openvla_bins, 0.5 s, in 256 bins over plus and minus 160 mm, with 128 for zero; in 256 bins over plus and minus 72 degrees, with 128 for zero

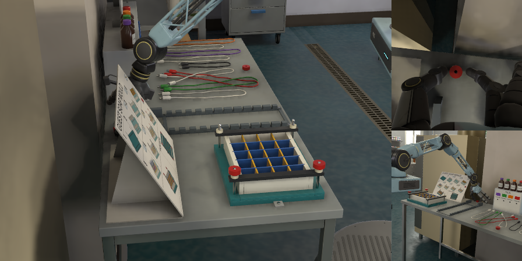R -249 -18 1915, -40 83 39, -16 -49 86, 42, tips 0 -34 176, 30 125 157, 0 32 178, -30 122 159. Base. Camera 1736, -2 -90 -44

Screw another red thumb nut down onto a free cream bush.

128 128 128 128 128 128 54 128 133 128 128 128 128 128 123 128 128 127 129 128 128 128
